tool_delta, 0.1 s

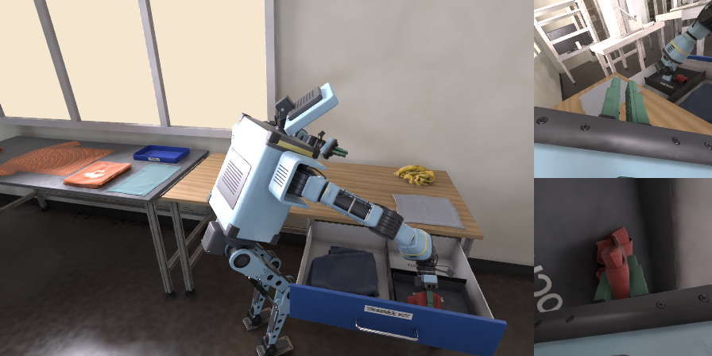R 607 995 853, -8 73 -67, -21 -67 -71, 14. L 382 592 1475, 71 5 -70, -62 51 -59, 9. Base. Camera 1031, -1 44 90, 100 3 0

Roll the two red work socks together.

R499499500499500500514 L500500500500500500501 B500500500
